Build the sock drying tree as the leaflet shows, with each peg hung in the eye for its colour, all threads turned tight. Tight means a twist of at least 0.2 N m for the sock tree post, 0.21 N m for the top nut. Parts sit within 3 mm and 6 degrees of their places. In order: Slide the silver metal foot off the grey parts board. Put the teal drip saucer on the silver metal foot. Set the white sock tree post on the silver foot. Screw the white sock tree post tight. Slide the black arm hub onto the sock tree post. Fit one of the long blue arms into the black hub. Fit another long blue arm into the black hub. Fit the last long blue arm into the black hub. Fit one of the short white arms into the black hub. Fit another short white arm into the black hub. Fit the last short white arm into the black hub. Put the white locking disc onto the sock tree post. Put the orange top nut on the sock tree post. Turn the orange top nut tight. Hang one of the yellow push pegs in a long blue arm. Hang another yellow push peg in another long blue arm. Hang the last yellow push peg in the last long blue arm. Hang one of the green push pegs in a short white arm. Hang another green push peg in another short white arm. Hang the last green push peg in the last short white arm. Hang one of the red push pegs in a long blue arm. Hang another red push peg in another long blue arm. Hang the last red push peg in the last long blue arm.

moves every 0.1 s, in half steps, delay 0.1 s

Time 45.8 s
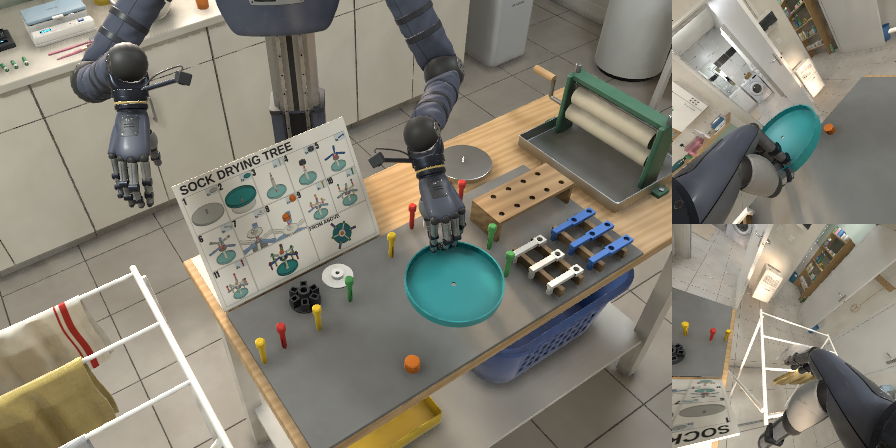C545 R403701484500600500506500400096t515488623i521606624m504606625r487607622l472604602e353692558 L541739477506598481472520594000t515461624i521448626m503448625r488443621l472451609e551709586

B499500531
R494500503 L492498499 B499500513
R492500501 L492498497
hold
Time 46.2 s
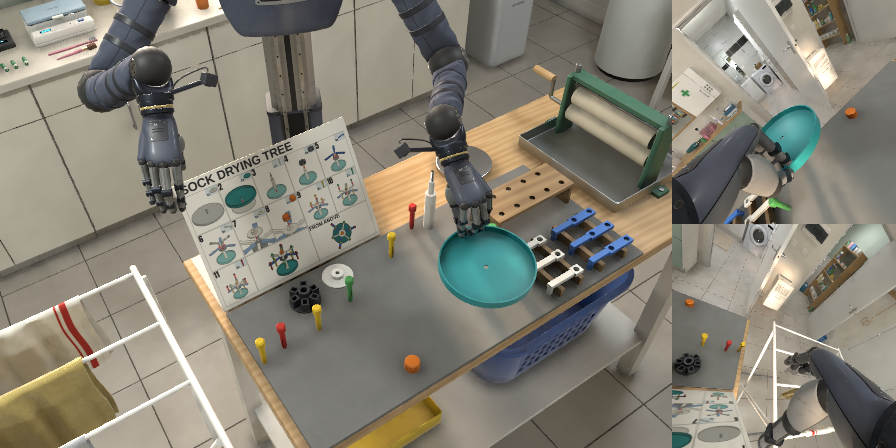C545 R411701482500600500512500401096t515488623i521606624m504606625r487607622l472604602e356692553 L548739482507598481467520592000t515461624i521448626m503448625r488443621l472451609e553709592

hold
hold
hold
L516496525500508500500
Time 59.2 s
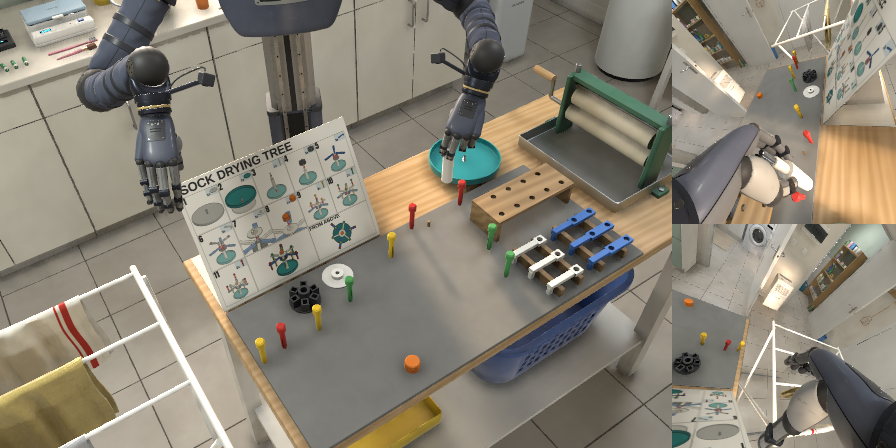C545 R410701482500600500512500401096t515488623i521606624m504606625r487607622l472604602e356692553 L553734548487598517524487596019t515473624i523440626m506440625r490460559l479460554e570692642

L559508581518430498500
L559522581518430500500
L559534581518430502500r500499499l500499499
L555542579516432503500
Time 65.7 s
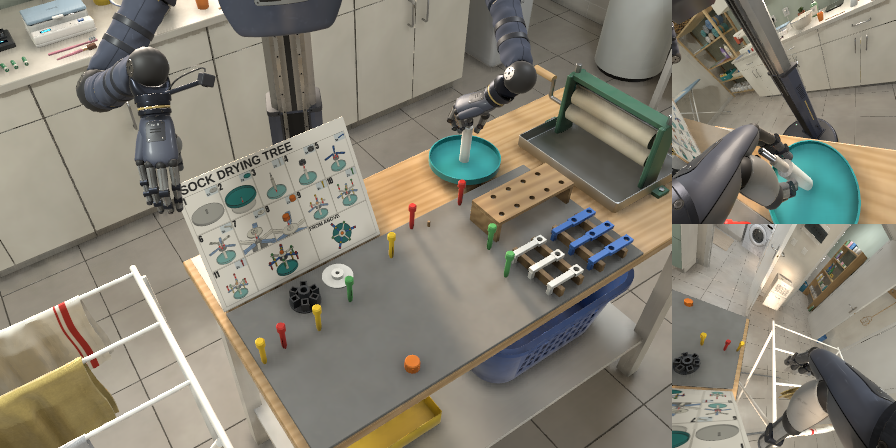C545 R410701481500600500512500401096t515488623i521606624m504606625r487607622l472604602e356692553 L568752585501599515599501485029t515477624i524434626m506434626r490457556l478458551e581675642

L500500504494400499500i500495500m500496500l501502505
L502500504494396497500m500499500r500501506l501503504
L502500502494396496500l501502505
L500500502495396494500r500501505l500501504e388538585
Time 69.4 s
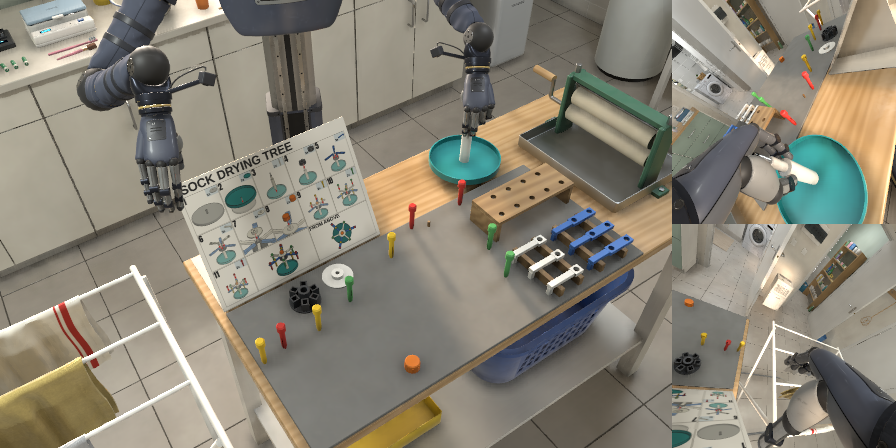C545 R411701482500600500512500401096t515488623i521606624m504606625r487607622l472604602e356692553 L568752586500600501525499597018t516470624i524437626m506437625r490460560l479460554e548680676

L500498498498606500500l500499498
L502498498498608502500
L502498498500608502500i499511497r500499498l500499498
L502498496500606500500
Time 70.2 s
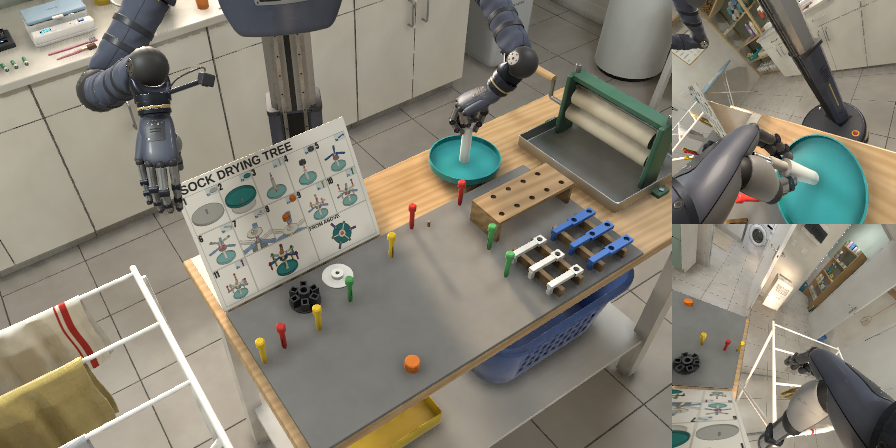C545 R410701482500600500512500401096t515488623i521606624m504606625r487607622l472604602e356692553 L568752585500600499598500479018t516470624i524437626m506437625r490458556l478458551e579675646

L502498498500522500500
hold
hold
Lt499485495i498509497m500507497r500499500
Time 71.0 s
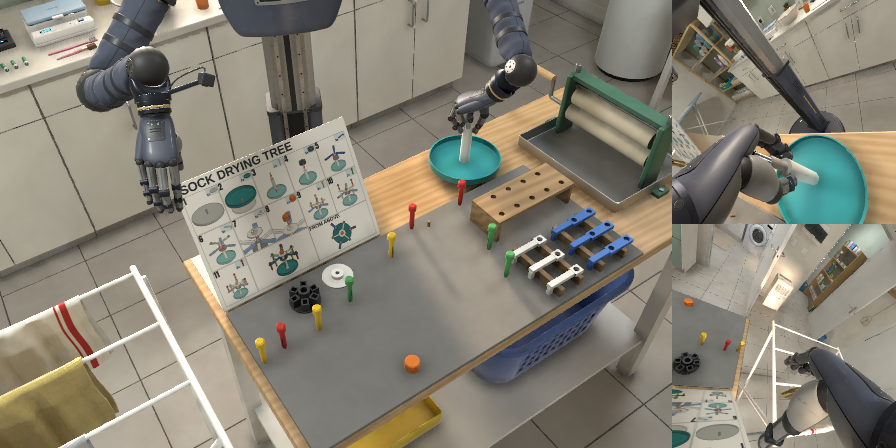C545 R410701482500600500512500401096t515488623i521606624m504606625r487607622l472604602e356692553 L568752585500600500594500465022t515471625i524435626m506435626r490458556l478458551e580675644

L498500500500426500500t500504500i500496500m500497500
L498500502500408500500t500505500i500494499m500495500r500502502l500501501
L498500502500400500500i499496499m500497500r500501506l501502505
L500502502500396498500t500502500i499498500r500501505l500501504
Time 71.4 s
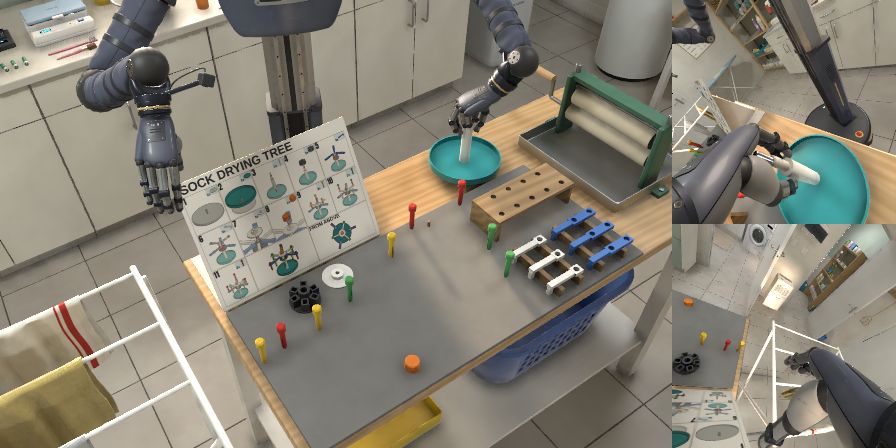C545 R410701482500600500512500401096t515488623i521606624m504606625r487607622l472604602e356692553 L568752585499600500598501520031t515476624i524430626m506431626r490459557l478459551e568680658

L500502502500396498500i500501500l501501506
L498500502500396498500i500501500r500500502e382540562
L498500500500396500500r500500502l501501504e369548549
L498500500498396500500r500500502l500500502
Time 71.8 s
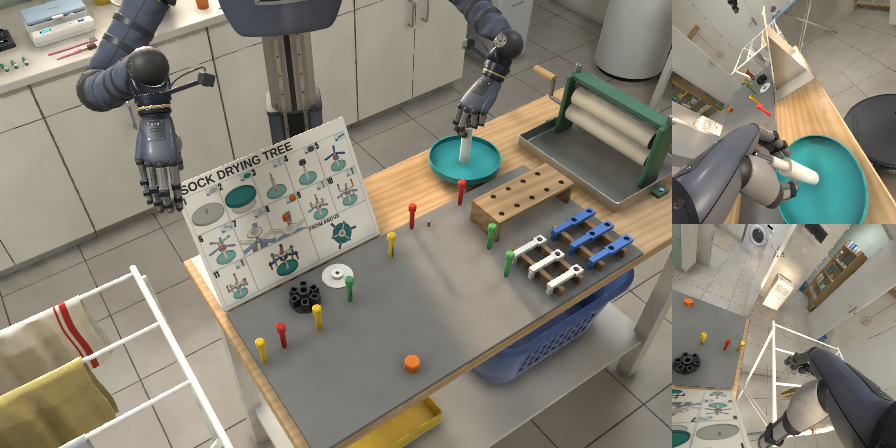C545 R410701482500600500512500401096t515488623i521606624m504606625r487607622l472604602e356692553 L568752585500600500556500583033t515477624i524430625m506430626r490460562l479461558e545688672

L498500500500396498500r500500502e372538521
L498500500500396498500r500500502l500500501e369542505
L498500498500398498500r500500502
L498500498500404498500
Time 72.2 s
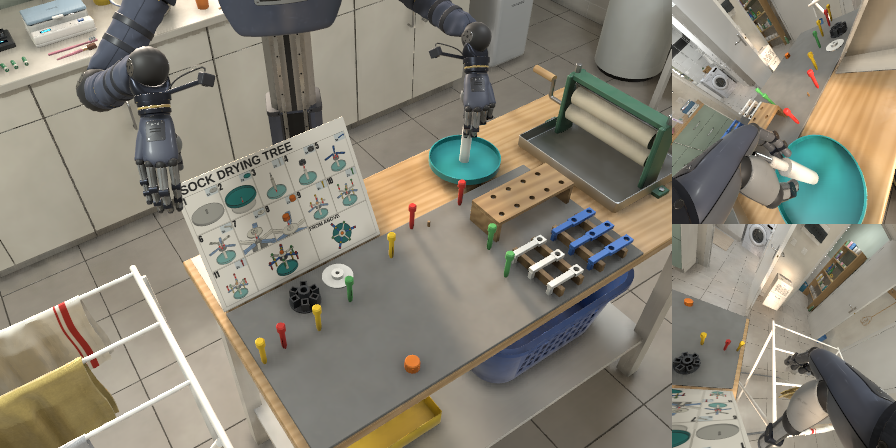C545 R410701482500600500512500401096t515488623i521606624m504606625r487607622l472604602e356692553 L568752586499600500482500598033t515477624i524430625m506430626r490460565l478461559e517697673

L496500496500416498500e390544448
L496500496500448500500
L500500498e485504491
Le502500500
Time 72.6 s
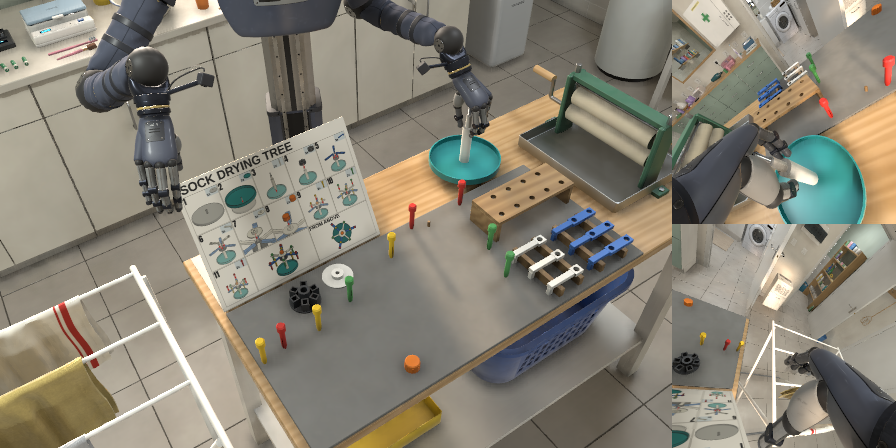C545 R410701481500600500512500401096t515488623i521606624m504606625r487607622l472604602e356692553 L568752585500600499437500578033t515477624i524430625m506430626r490460566l478461560e502703666

hold
hold
hold
Lt500491500i500508500m500509500e506496504
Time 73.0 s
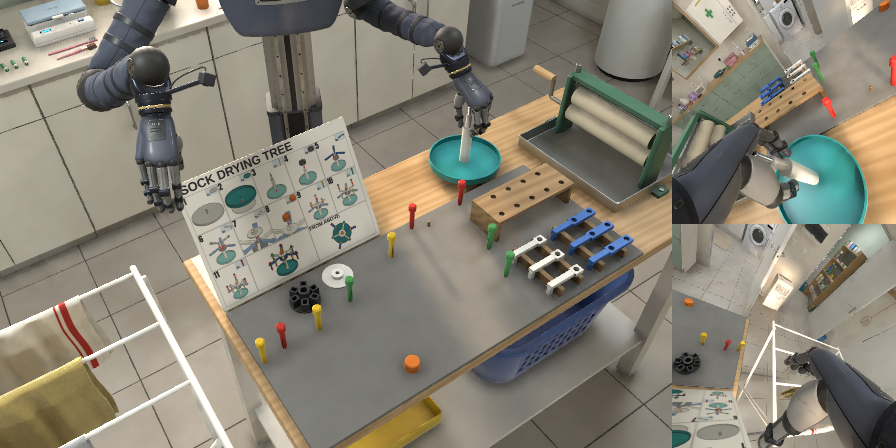C545 R410701482500600500512500401096t515488623i521606624m504606625r487607622l472604602e356692553 L568752586500600500437500578033t515477624i524430625m506430626r490460566l478461560e503703666

L498500498502500498500t500497500i500501500m500502500e511494509
Lt500491498i500504499m500504498r500500499l501500499
Lt500500499i500505500m500501500r500500501l501500500
Lt500501500i500504500m500501500
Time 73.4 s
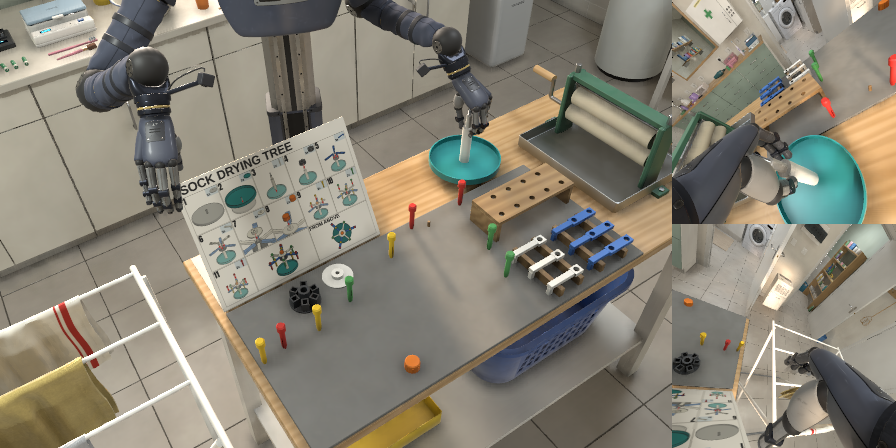C545 R410701482500600500512500401096t515488623i521606624m504606625r487607622l472604602e356692553 L568752585500600501437500578023t515472624i524434625m506434625r490460565l479461559e504702667

L500498498500508500500i500504500m500499500r500500501
L500500500500538500500t500496499i499501499m500502499
L502500502500574500500t501490498i499503499m500504499r500500497l500500498
L504500502500596502500m500505499e677398561
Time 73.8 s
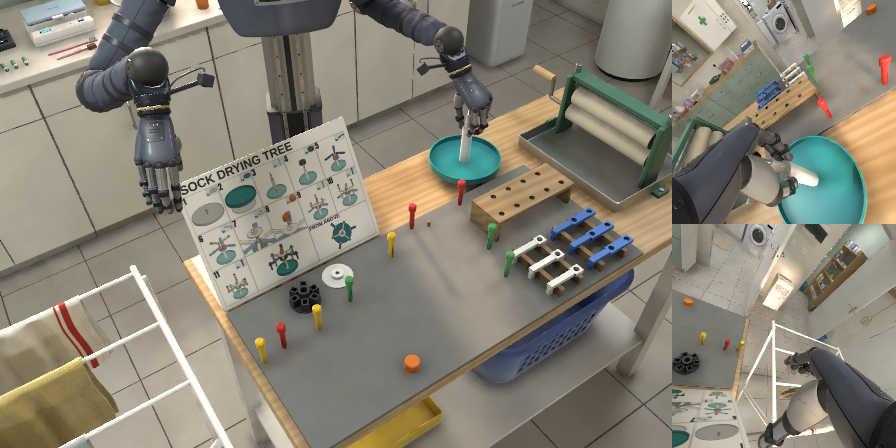C545 R410701481500600500512500401096t515488623i521606624m504606625r487607622l472604602e356692553 L567752585501600501453500588022t515472624i523437625m506435625r490460566l479461560e519694675

L504502502500602502500t500490498i500504499m500505499r500500497l501500497
L504502500500604502500t498489497i499506498m500506498r500500497l501500497e663410494
L502502498502606502500t497488497i499507498r500500497e603476465
L502500498500608500500t497486496i499508498m500507497r500500497l500500498e549540444
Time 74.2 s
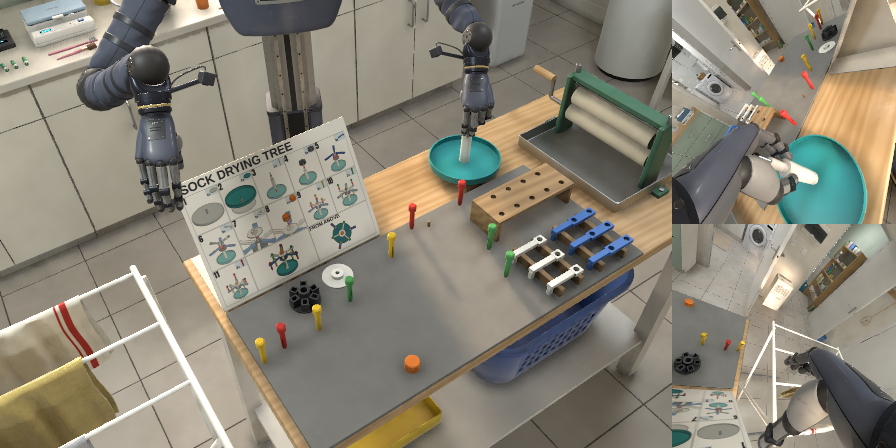C545 R410701482500600500512500401096t515488623i521606624m504606625r487607622l472604602e356692554 L568752586501600501526499597019t518470624i523437625m506436625r490460562l479461556e550679675

L502500498498608502500t497484495m500508497r500500497l500500498e550542436
L504500496500608502500l500500498
L504500496502608502500r500499497l500499498
L503500494500606502500l500499498
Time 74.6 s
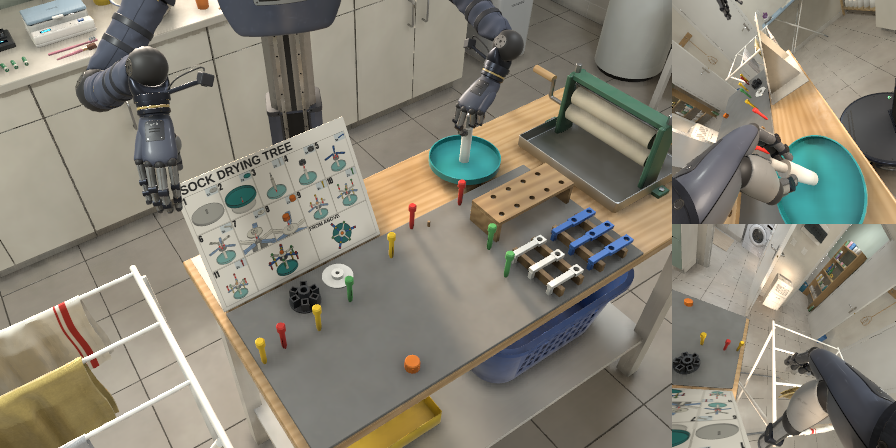C545 R410700482500600500512500401096t515488623i521606624m504606625r487607622l472604602e356692553 L568752586501600500587499549019t517470624i524438625m507436625r490460559l479461554e565682661

L503500494500604500500
L501500494500600500500
L501500494500588500500t497484495r500499499l500499499
L501500494500554500500
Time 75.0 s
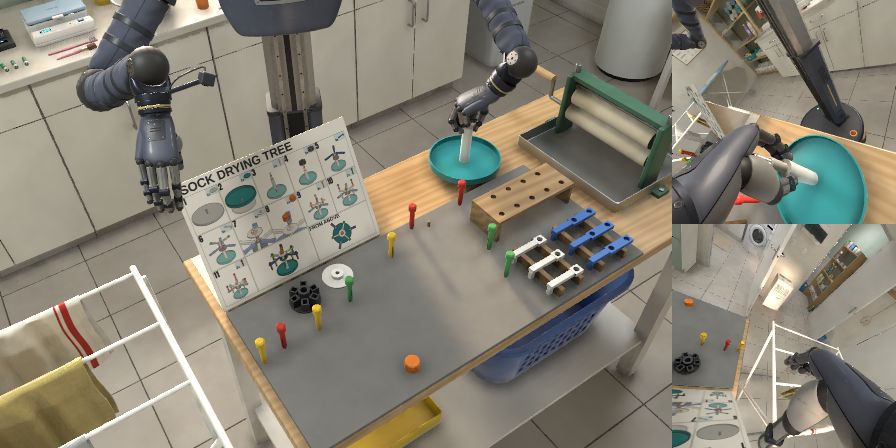C545 R410701482500600500512500401096t515488623i521606624m504606625r487607622l472604602e356692553 L568752586501600500597499477018t517470624i524438625m507436625r490459557l479460552e579676646

L501500494
Lt496485495m499508497r499499499l500499499
L500500496500500500500
Lt497488497i499506498m499506498
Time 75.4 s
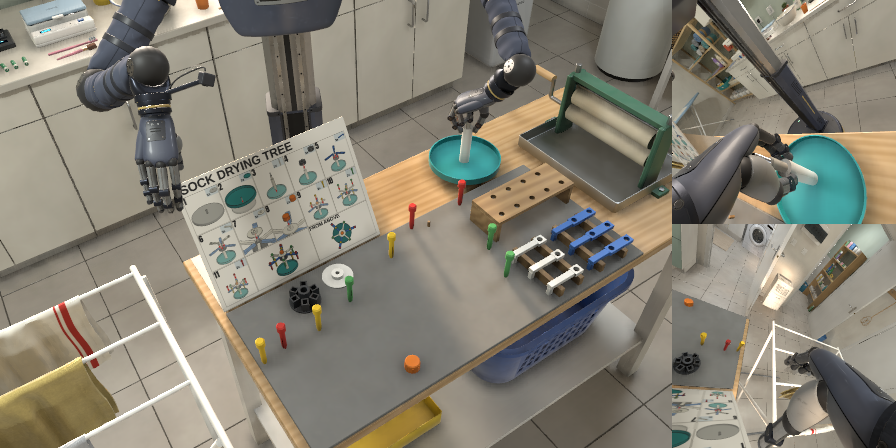C545 R410701482500600500512500401096t515488623i521606624m504606625r487607622l472604602e356692553 L568752586501600500593500463018t517470624i524438625m506436625r490458556l478458551e580676644

Lt499496499i500502499m500502499r501500500
L499498494500498500500t501501500i500499500m501499500l500501501
L499498494498496500500t501502500i500498500m501498500
L500498496498488500500t500503500i500497500m500497500
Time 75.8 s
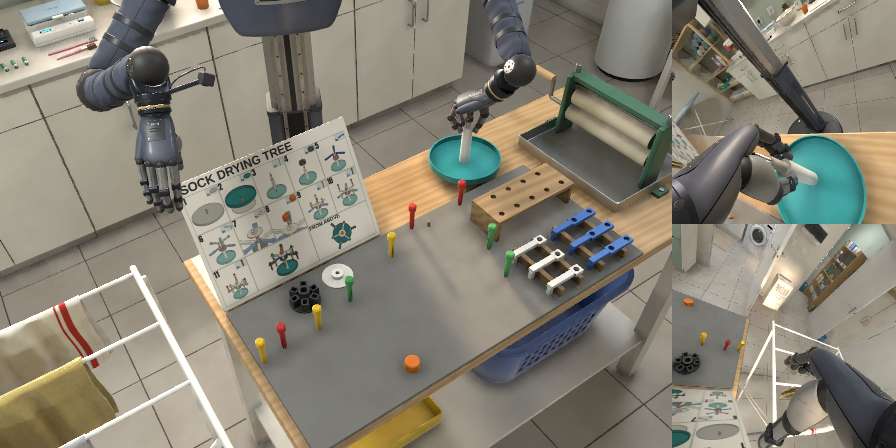C545 R410701482500600500511500401096t515488623i521606624m504606625r487607622l472604602e356692553 L568752585500600501593500463021t517471624i524436625m507435625r491458556l478459551e580676644

L500500498500458500500t500504500i500496500m500496500
L498500500500426500500t499504500i499495500r500502503l501500501
L498500504500406500500t498503500i499495500r499502506l501502506
L499500506500398500500i499498500
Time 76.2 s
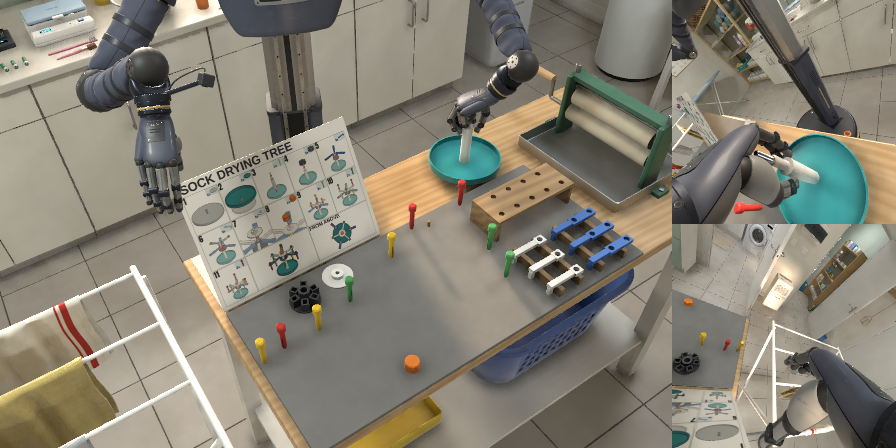C545 R410701481500600500511500401096t515488623i521606624m504606625r487607622l472604602e356692553 L568752585500600501600500501030t517475624i524431625m507431625r491459557l478459552e572680654

L500502504500396500500l500501502
L500502500498396498500m499499500r500500502l500500502
L498500500498396498500r500500502
L498500500500398500500e381536550
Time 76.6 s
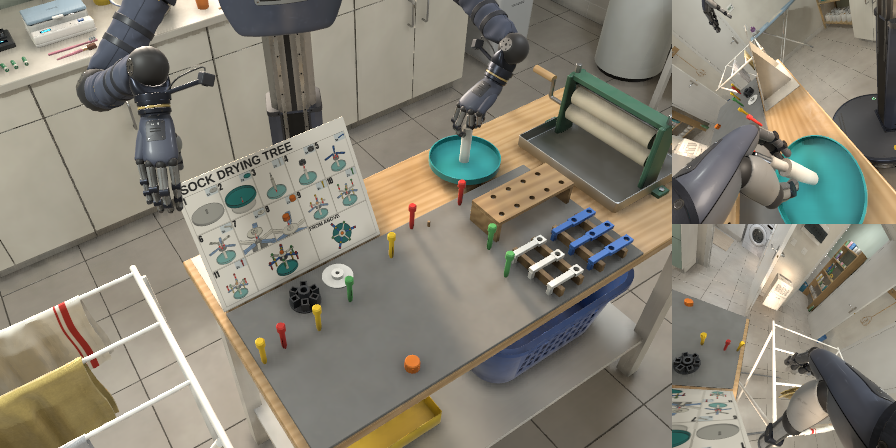C545 R410701482500600500512500401096t515488623i521606624m504606625r487607622l472604602e356692553 L568752585500600500571500571032t516476624i523430625m506430625r490460562l478461557e552685670

L498500500500398500500r500500502l501500502e365552531
L498500498500396498500r500500502
L498500498500396498500r500500502
L498500498498398498500
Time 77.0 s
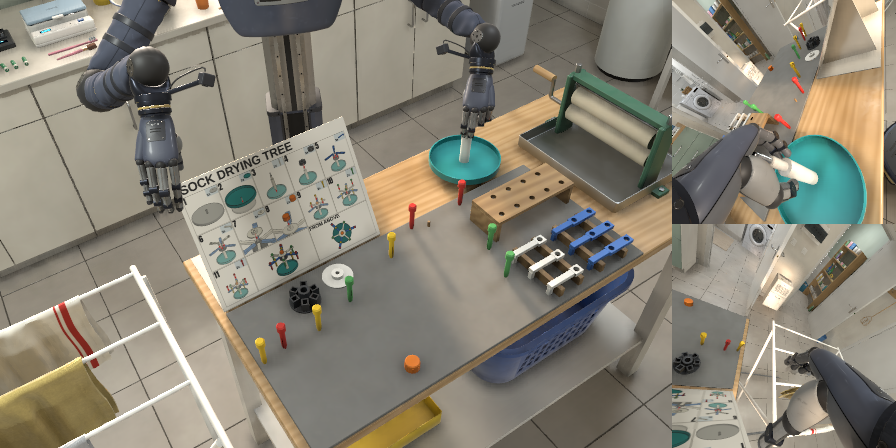C545 R410701482500600500512500401096t515488623i521606624m504606625r487607622l472604602e356692553 L568752586499600501501499600032t516476624i523430625m506429625r490460565l479461559e524695674

L498500498500404498500e369548457
L496500498500416498500e403532460
L498500496500450498500e450516476
L500502498500482500500
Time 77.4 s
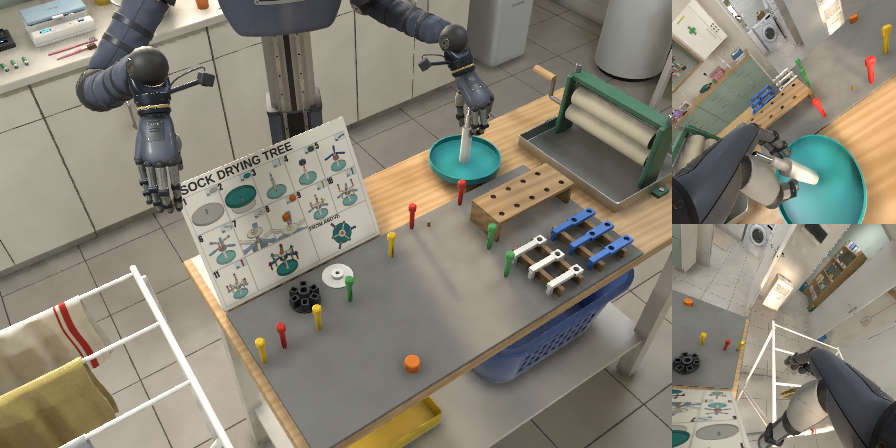C545 R410701481500600500512500401096t515488623i521606624m504606625r487607622l472604602e356692554 L568752586500600499440500580032t515476624i523430625m506429625r490460566l479461559e503702667

hold
hold
hold
L498498498
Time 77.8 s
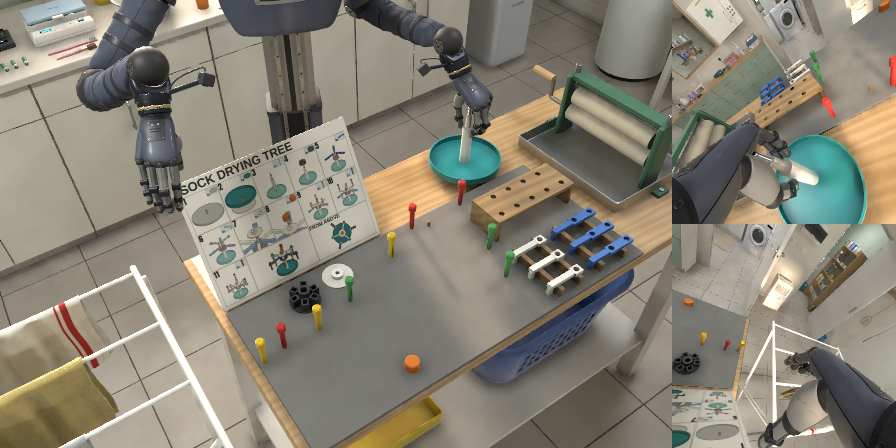C545 R410701482500600500512500401096t515488623i521606624m504606625r487607622l472604602e356692554 L568752586499600499437500578032t515476624i523430625m506429625r490460566l479461559e503702667

L498498498502500498500t500492500i500508500m500508500e506500503
L500498498t500499500i500501500m500501500e511496507
L500500498t500493499i500504499m500503499r500500499l500500499e509496507
Lt499501500i500505500m500505500r500500501l500500501
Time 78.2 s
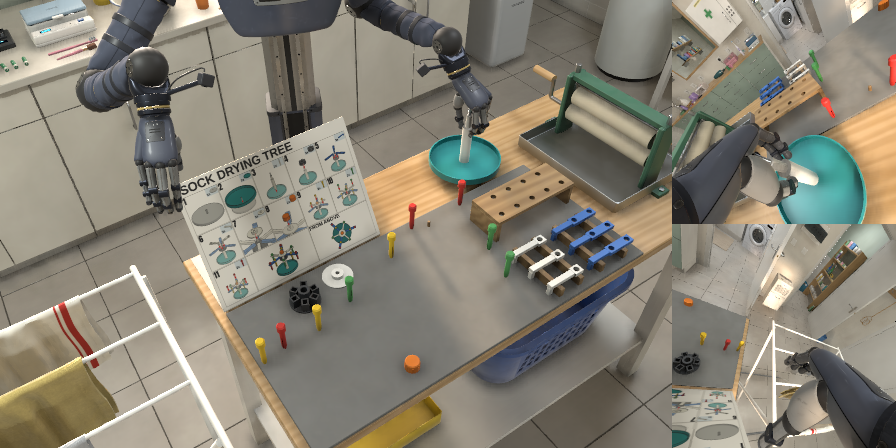C545 R410701482500600500512500401096t515488623i521606624m504606625r487607622l472604602e356692553 L568752585500600500437500578026t515473624i523433625m506433625r490460566l479461559e505702667

Lt500501500i500504500m500504500
Li500504500m500504500r500500501l500500501
L500500500500522500500t500497499i500501499m500501499
L500500502500558500500t501489498i499504499m500504498r500500498l500500498
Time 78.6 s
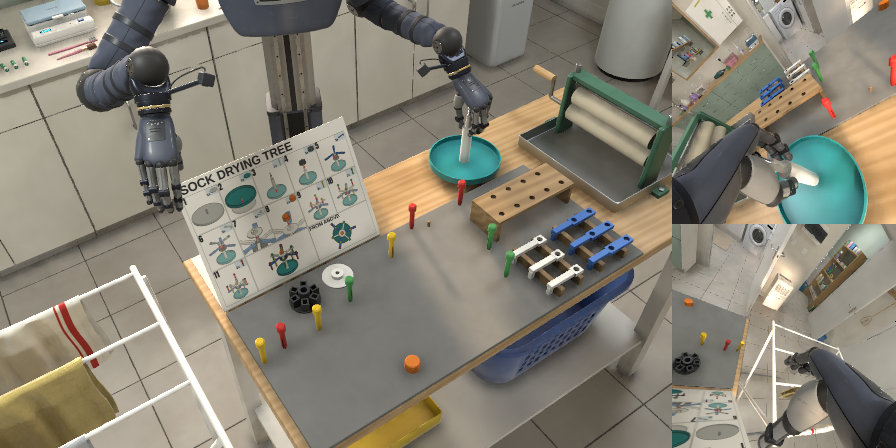C545 R410701481500600500512500401096t515488623i521606624m504606625r487607622l472604602e356692553 L568752585500600500438500579023t515474624i524437625m506436625r490460566l479461560e508700669

L502500502500586500500t501483496i499507498m500507497r500500497l501500497
L504500502500600502500t501482495i499508498m500508497r500500497e687390544
L504500500500604502500t500483495i499509497m500509496r500500497l501499497
L504502498502606500500t499484495m500510496r500500497e634438477
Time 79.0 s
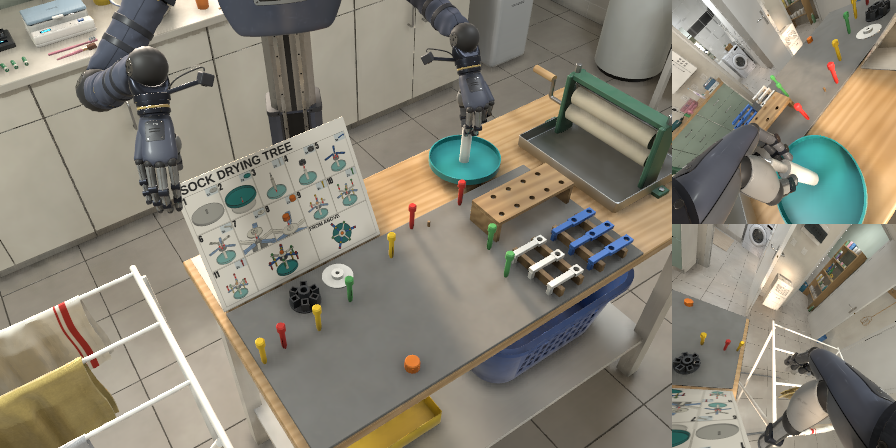C545 R410700482500600500512500401096t515488623i521606624m504606625r487607622l472604602e356692554 L568752586500600501498499600018t517470624i524438625m506436625r490460564l479461557e544679679

L504502498502606500500r500500497l500500498e570512452
L504500498500606502500t498484495m500509497r500500497l500500498e539550441
L504500498498606502500
L504500496500608502500t497484495r500499497l500499498e587496427
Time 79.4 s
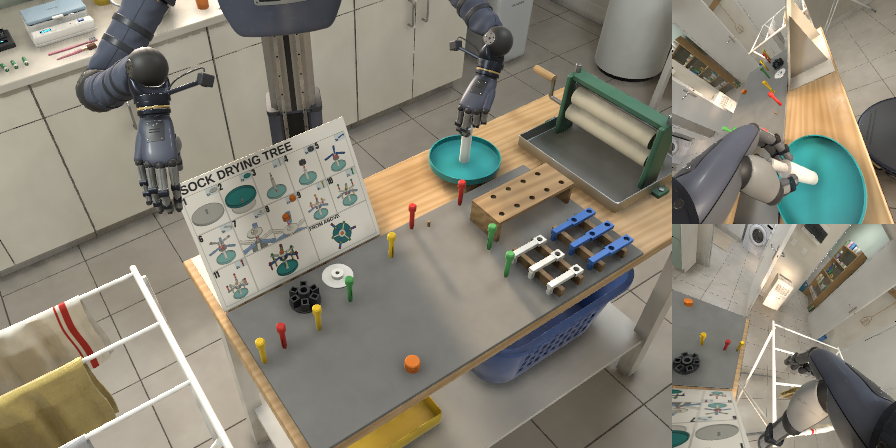C545 R410701482500600500512500401096t515488623i521606624m504606625r487607622l472604602e356692553 L568752586501600501569499573018t518471624i524439625m506437625r490460560l479460554e558682667

L504500494502608502500
L503500494502606500500r500499498l500499498
L503500494500602500500
L503500494500596502500
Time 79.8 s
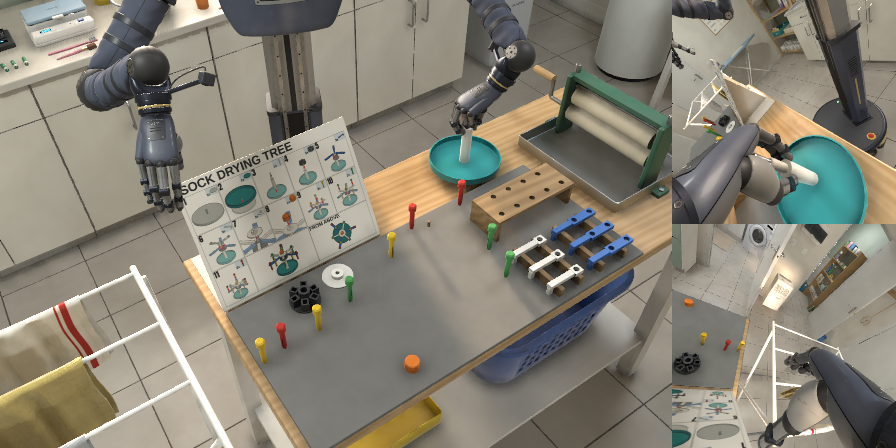C545 R410701482500600500512500401096t515488623i521606624m504606625r487607622l472604602e356692553 L568752586501600501600499503018t517471624i524439625m507437625r490459558l478459552e575678651

L503500494500572502500r500499499l500499499
L503500494500534500500
hold
Lt496484495r499499499
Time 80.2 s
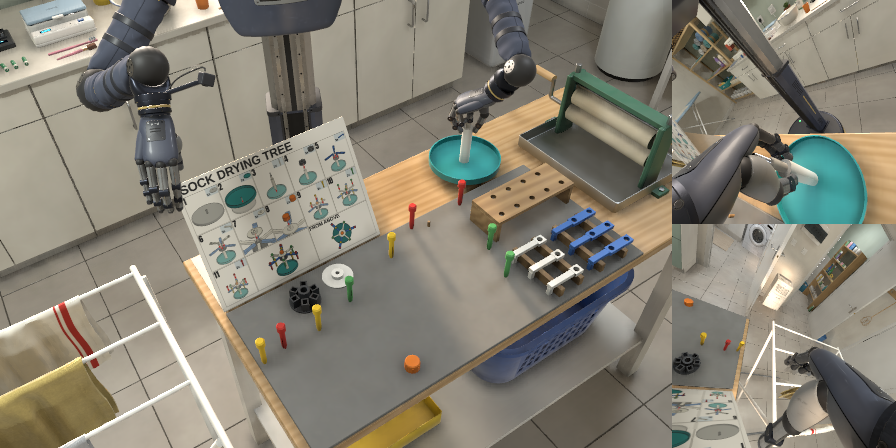C545 R410701482500600500512500401096t515488623i521606624m504606625r487607622l472604602e356692553 L568752586500600501593500463018t517470624i524438625m507437625r490458557l478458551e581675644

hold
Lt498492498i499504499m500505499r500499500
L501498494t501500500i500499500m500501500r501501500
L501498494500498500500t501502500i500499500m500499500
